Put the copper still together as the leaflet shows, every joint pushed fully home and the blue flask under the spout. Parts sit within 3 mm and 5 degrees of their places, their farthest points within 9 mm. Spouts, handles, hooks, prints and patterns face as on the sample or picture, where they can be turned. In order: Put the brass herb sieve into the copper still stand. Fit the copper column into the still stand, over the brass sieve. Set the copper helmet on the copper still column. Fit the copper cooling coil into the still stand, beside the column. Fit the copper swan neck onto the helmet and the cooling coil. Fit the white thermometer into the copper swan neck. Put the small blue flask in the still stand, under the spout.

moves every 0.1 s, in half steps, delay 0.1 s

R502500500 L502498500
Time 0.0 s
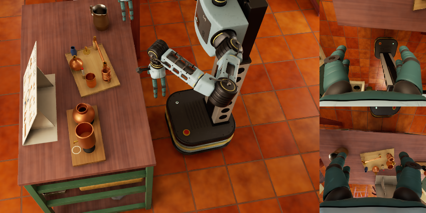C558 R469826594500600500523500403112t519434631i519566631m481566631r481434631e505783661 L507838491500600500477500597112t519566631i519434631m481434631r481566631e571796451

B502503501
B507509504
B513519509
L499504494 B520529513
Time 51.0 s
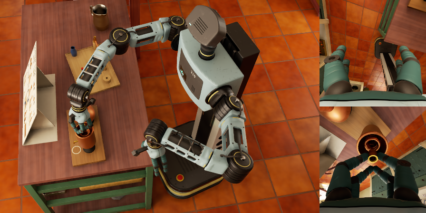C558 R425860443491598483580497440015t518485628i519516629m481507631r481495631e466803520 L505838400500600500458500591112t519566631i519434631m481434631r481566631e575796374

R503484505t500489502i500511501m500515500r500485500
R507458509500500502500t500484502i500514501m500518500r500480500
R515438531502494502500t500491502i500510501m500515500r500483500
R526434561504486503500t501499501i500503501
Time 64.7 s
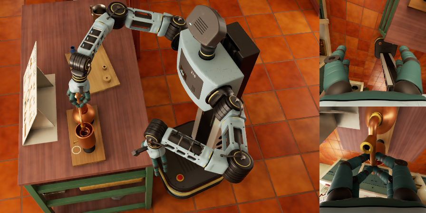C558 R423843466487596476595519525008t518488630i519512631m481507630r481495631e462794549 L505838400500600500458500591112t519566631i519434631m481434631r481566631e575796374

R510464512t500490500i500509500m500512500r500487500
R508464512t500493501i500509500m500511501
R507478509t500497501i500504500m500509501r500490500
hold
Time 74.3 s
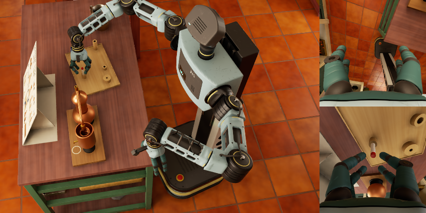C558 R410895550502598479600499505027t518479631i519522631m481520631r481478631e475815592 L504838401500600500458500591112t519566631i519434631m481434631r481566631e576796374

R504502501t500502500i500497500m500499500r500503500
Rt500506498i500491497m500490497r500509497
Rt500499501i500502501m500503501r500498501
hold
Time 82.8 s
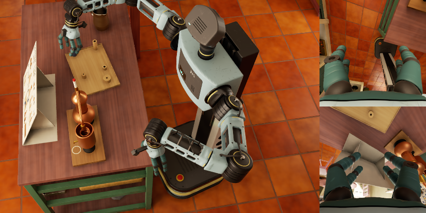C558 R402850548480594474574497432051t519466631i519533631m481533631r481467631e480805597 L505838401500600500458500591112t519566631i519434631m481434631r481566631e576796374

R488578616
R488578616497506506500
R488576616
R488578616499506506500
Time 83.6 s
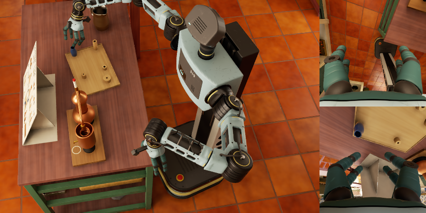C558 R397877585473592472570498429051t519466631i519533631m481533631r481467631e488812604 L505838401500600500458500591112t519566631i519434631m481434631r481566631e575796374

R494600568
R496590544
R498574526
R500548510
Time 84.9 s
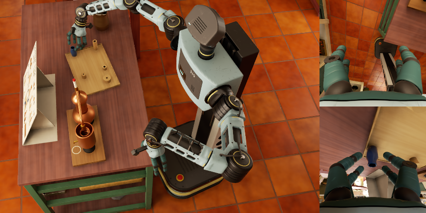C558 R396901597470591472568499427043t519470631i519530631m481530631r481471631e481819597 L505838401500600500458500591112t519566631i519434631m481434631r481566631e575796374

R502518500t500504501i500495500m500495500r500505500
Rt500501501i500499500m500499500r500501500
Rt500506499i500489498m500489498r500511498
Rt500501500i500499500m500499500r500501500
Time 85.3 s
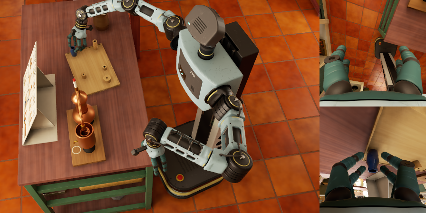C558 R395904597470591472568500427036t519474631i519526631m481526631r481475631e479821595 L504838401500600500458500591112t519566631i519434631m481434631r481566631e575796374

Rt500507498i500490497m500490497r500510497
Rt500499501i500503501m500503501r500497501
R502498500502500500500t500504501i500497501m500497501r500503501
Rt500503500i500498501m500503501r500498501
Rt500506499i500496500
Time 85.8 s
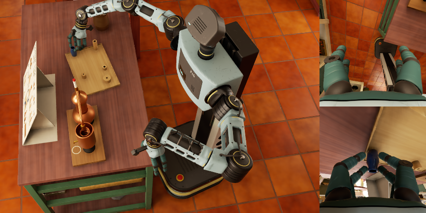C558 R395904597470591472568500427027t519478631i519521631m481521631r481479631e479821595 L504838401500600500458500591112t519566631i519434631m481434631r481566631e575796374

R504496499t500506500i500495500m500502500r500498500
Ri500495500
Rt500504500i500495500
R502498498t500505500i500495500
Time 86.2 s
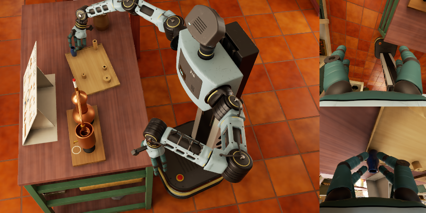C558 R395904597470591473568500427015t519485631i519516631m481522631r481479631e479820596 L504838401500600500458500591112t519566631i519434631m481434631r481566631e575796374

Rt500505500i500495500
Rt500505500i500495500
Rt500505500i500495500
Rt500505500i500495500
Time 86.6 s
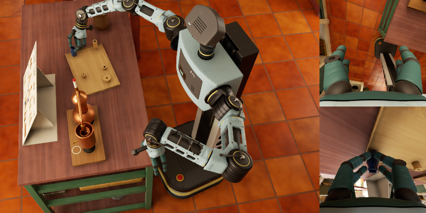C558 R395904597470591472568500427003t519491631i519510631m481522631r481478631e479820596 L504838401500600500458500591112t519566631i519434631m481434631r481566631e575796374

Rt500501500i500499500m500499500r500502500
Rt500504498i500494497m500492498r500508498
Rt500503499i500497499m500496500r500504500
Rt500502500i500497500m500496500r500504500
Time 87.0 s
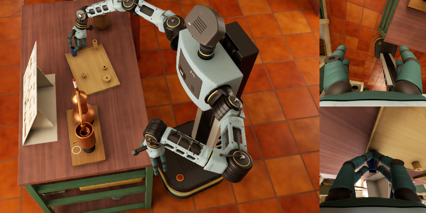C558 R395904597470591472568500427000t519494631i519507631m481519630r481482630e479820596 L504838401500600500458500591112t519566631i519434631m481434631r481566631e575796374

Rt500502499i500496498r500502499
Rt500503499i500495498m500497499r500504499
hold
R502494500i500495498
R502472498t500503498m500497499
R502444498
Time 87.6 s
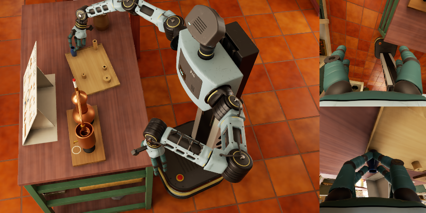C558 R395904597470591472568500427000t519494631i519507631m481519631r481482631e479820596 L504838401500600500458500591112t519566631i519434631m481434631r481566631e575796374

R504410499502496500500
R504386499500490500500
R507368497500484502500
R507360495498480502500
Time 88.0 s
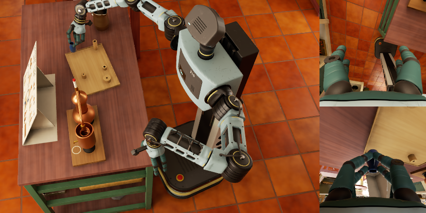C558 R395892597471592472570501428000t519494631i519507631m481519631r481482631e483815600 L504838401500600500458500591112t519566631i519434631m481434631r481566631e575796374

R507356493498478500500t500502499i500496498
R509356493498478500500
R510356490498476500500
R512356490498476500500
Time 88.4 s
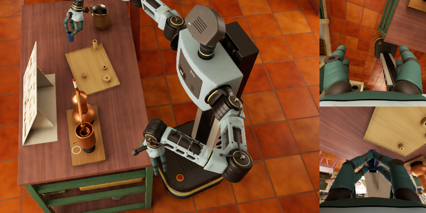C558 R396869596474591468578501437000t519494631i519507631m481519631r481482631e487811603 L504838401500600500458500591112t519566631i519434631m481434631r481566631e575796374

R515356486498476500500
R515358486498478500500
R515368484500478500500
R513386486500480500500
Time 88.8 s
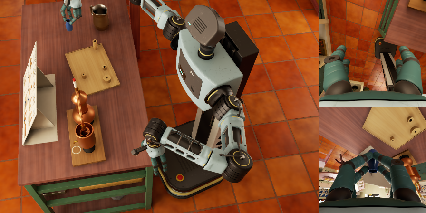C558 R398846595478591465585500447000t519494631i519507631m481519631r481482631e485807602 L504838401500600500458500591112t519566631i519434631m481434631r481566631e575796374

R510422488
R507458493
Ri500497498
hold
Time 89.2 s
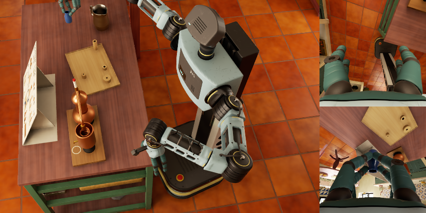C558 R399831593480591463589501455000t519494631i519507631m481519631r481482631e482803599 L504838401500600500458500591112t519566631i519434631m481434631r481566631e575796374

hold
hold
hold
hold
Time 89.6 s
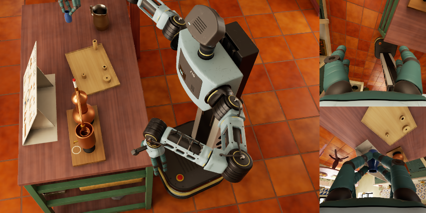C558 R399831593481591463589500455000t519494631i519507630m481519631r481482631e482803598 L504838401500600500458500591112t519566631i519434631m481434631r481566631e575796374

hold
hold
Rt500502499
hold
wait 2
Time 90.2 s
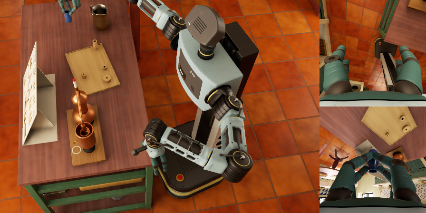C558 R399831593481591463589500455000t519493630i519507630m481519631r481482631e482803598 L504838401500600500458500591112t519566631i519434631m481434631r481566631e575796374

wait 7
Rt500501499
hold
hold
hold
hold
hold
B500501503
B499502511
Rt500502500 B498504523
B497505535
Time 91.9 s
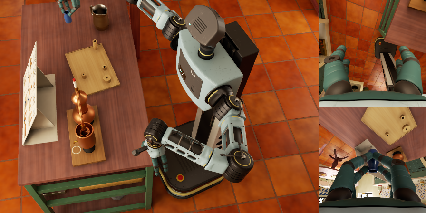C558 R398831591481591462590500456000t519493630i519507630m481519631r481482631e481803597 L506838400500600500457500590112t519566631i519434631m481434631r481566631e577796374

R505496495500500500500 B496507545
R505496497 B495509555
B494511563
B493512570
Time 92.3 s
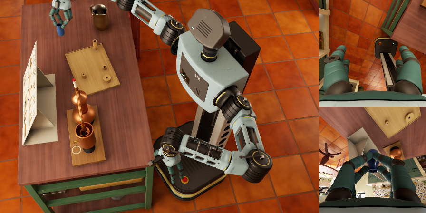C558 R391831567486591460595500468000t519493631i519507630m481519631r481482631e472803583 L522838391500600500446500584112t519566631i519434631m481434631r481566631e596796374

B492512575
B492513579
B492513580
B492513580
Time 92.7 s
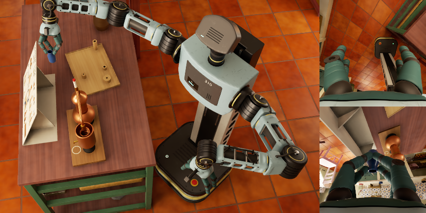C558 R387831524495591458599500489000t519493631i519507630m481519631r481482631e462803557 L552838380500600500429500570112t519566631i519434631m481434631r481566631e628796380

B492513579
B493512576
B494511570
B494510563
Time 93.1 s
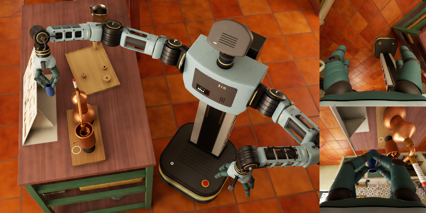C558 R392831478505591459599500512000t519493631i519507630m481519631r481482631e458803528 L587838376500600500414500552112t519566631i519434631m481434631r481566631e660796394

Rt500502499 B495510555
Ri500496499 B495508546
B497506535
B498504524
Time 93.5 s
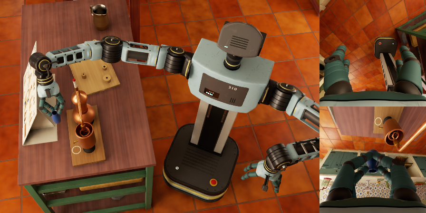C558 R403831446512591460596500528000t519494631i519507630m481519631r481482631e459803507 L611838378500600500407500537112t519566631i519434631m481434631r481566631e681796408

B499502513
B502498510
B510491520
B519483538
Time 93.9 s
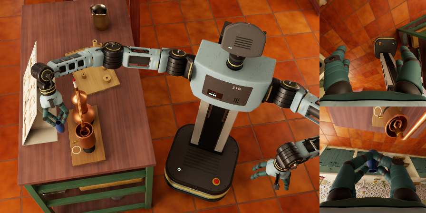C558 R407831437514591461594500533000t519493631i519507631m481519631r481482631e460803500 L618838380500600500405500532112t519566631i519434631m481434631r481566631e686796413

B526478553
B530475560
B529476557
B523480546
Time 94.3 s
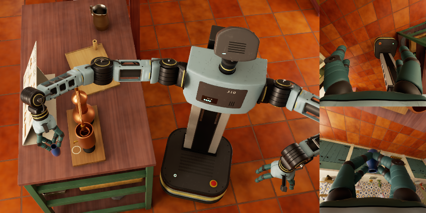C558 R405831405519591463589500546000t519493631i519507631m481519631r481482631e449803475 L623838378500600500402500519112t519566631i519434631m481434631r481566631e686796420

B514488529
hold
hold
R507494507
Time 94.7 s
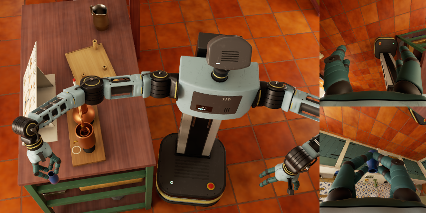C558 R407832383523591465584500554000t519493631i519506631m481519631r481482631e444803458 L626838376500600500400500509112t519566631i519434631m481434631r481566631e685796426

hold
hold
hold
hold
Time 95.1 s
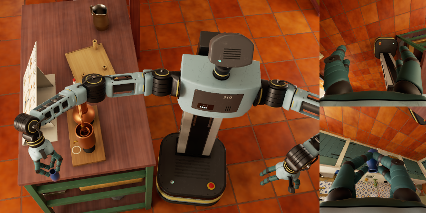C558 R407831384523591465584500554000t519493631i519506631m481519631r481482631e445803458 L626838377500600500400500510112t519566631i519434631m481434631r481566631e685796425

Ri500497498
hold
hold
hold
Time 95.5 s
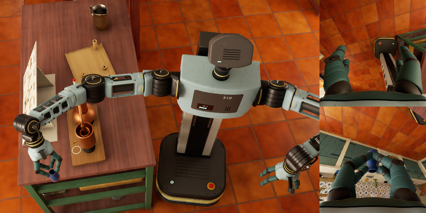C558 R407831384523591465584500554000t519494631i519507630m481519631r481482631e445803458 L626838377500600500400500510112t519566631i519434631m481434631r481566631e685796425

hold
hold
hold
hold
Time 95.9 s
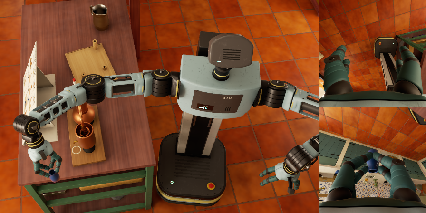C558 R407831384523591465584500554000t519494631i519507630m481519631r481482631e445803458 L626838377500600500400500510112t519566631i519434631m481434631r481566631e685796425

hold
hold
hold
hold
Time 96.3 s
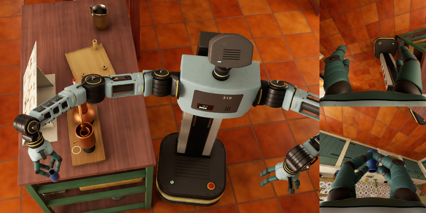C558 R407831384523591465584500554000t519494630i519507630m481519631r481482631e445803458 L626838377500600500400500509112t519566631i519434631m481434631r481566631e685796425

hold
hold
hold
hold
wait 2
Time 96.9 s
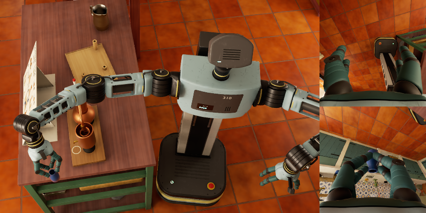C558 R407831384523591465584500554000t519494630i519507630m481519631r481482631e445803458 L626838377500600500400500510112t519566631i519434631m481434631r481566631e685796425

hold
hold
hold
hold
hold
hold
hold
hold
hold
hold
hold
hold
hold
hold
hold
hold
Ri500496499
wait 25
Ri500497499
hold
hold
Ri500497498
hold
hold
hold
hold
hold
hold
hold
hold
hold
hold
R499514520500490500500
R496530538500480500500
R492550559500468500500
R490562571500460500500i500496499
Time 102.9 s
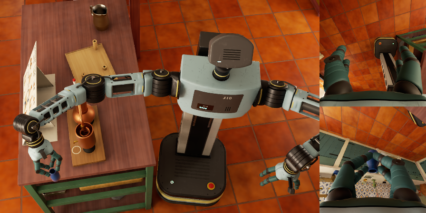C558 R407833386524591466582500558000t519494630i519507630m481519631r481482631e444804459 L626838377500600500400500510112t519566631i519434631m481434631r481566631e685796425

R489570577500456500500
R490572580500454500500
R490572580500454500500
R490572580502452500500
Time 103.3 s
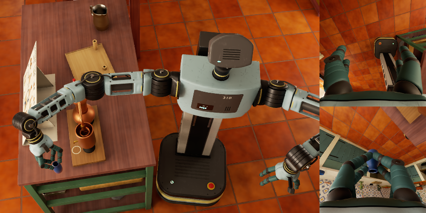C558 R405844398532591472566500575000t519494630i519507630m481519631r481482631e443808465 L626838377500600500400500509112t519566631i519434631m481434631r481566631e685796425

R490572580502452500500
R490572580502452500500
R492572580500454500500
R492572580500454500500
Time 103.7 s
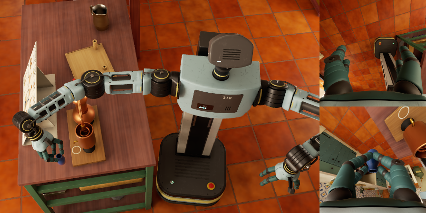C558 R403857411538591483543499590000t519494630i519507631m481519631r481482631e443810468 L626838377500600500400500509112t519566631i519434631m481434631r481566631e685796425

R492572580500454502500
R493572578502452502500
R495574576502452502500
R496576572502452500500
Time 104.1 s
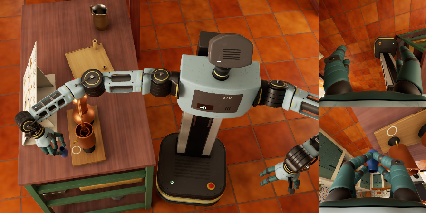C558 R402870424541591493518500598000t519494630i519507631m481519631r481482631e442812471 L626838377500600500400500510112t519566631i519434631m481434631r481566631e685796425

R497582564500454500500
R497584554500456500500
R497578538500464502500
R500566524500474502500
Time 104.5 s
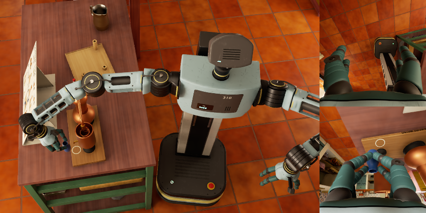C558 R401883435542591504491499600000t519494630i519507631m481519631r481482631e443815470 L626838377500600500400500510112t519566631i519434631m481434631r481566631e685796425

R500542512
R501520506
R502506502500498502500
hold
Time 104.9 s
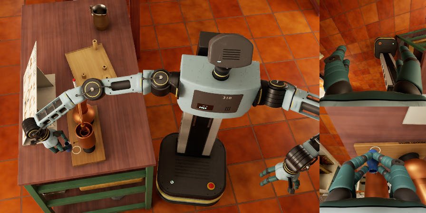C558 R401892438541591509480499598000t519494630i519507631m481519631r481482631e443817467 L626838377500600500400500510112t519566631i519434631m481434631r481566631e685796425

hold
hold
hold
hold
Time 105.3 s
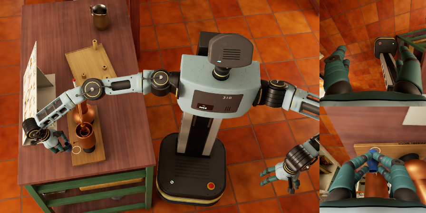C558 R401893438540591509479499598000t519494630i519507631m481519631r481482631e443817467 L626838377500600500400500510112t519566631i519434631m481434631r481566631e685796425

hold
Ri500497499
hold
hold
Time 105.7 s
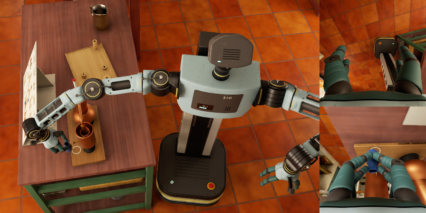C558 R401893438540591509479499598000t519494630i519507631m481519631r481482631e443817467 L626838377500600500400500510112t519566631i519434631m481434631r481566631e685796425

hold
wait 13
R502500502
R502520502
R502540500498500500500
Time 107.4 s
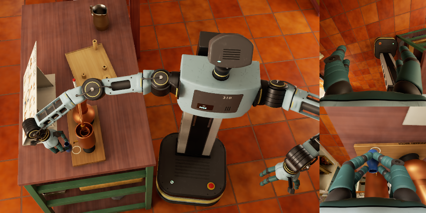C558 R401893438540591509480499598000t519494630i519507631m481519631r481482631e443817467 L626838377500600500400500510112t519566631i519434631m481434631r481566631e685796425

R509546506i500496498
R517536509498500500500
R524518516
R527506519
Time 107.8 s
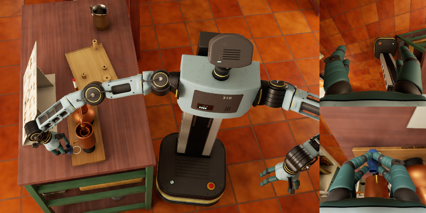C558 R402899438540591509479500598000t519494631i519507630m481519631r481482631e443820464 L626838377500600500400500509112t519566631i519434631m481434631r481566631e685796425

R529500519
R528498517
R520498512i500497499
hold
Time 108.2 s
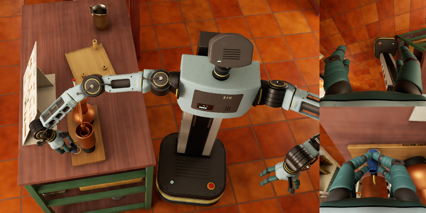C558 R406901441540591508479500598000t519494631i519506630m481519631r481482631e443816472 L626838377500600500400500509112t519566631i519434631m481434631r481566631e685796425

R506502503
R504506503
R504508503
hold
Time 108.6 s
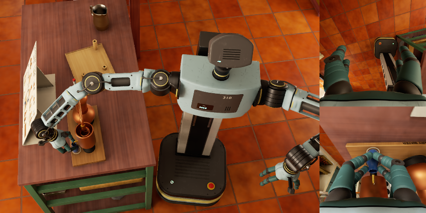C558 R407901442540591508480500598000t519494631i519507631m481519631r481482631e443816474 L626838377500600500400500509112t519566631i519434631m481434631r481566631e685796425

R502500502
hold
hold
hold
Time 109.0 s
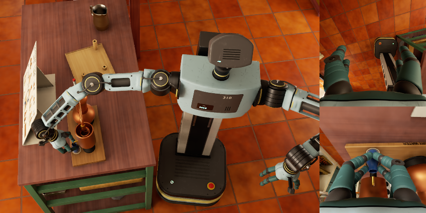C558 R407902442540591508480500598000t519494631i519507631m481519631r481482631e443816474 L626838377500600500400500510112t519566631i519434631m481434631r481566631e685796425

Rm500497499r500503499
Rt500494500i500505500m500501499r500499499
Rt500482501i500517501m500507500r500492500
Rt500477501i500524501m500511501r500488501
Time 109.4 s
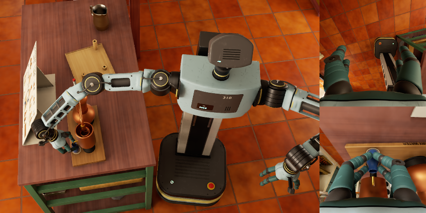C558 R407902442540591508480500598002t519490631i519509631m481520630r481481631e443816474 L626838377500600500400500510112t519566631i519434631m481434631r481566631e685796425

Rt500482500
R500492500m500506500r500493500
R490472496
R477446490i500501500
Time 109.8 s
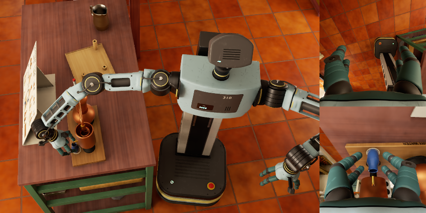C558 R407901442540591508479500598045t519469631i519530632m481530631r481470631e443816474 L626838377500600500400500509112t519566631i519434631m481434631r481566631e685796425

R478420472500504500500
R488404451500510500500t500501500
R499396435500514500500
R506396428500518500500
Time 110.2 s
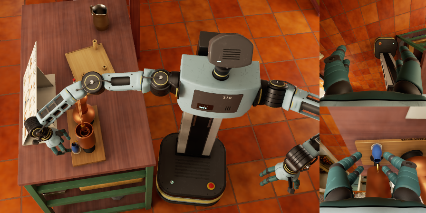C558 R404889436540591507482500598045t519469631i519531632m481530631r481469631e443815473 L626838377500600500400500510112t519566631i519434631m481434631r481566631e685796425

R510404431500518500500
R511418439500516498500
R509444461
R506470479500506498500
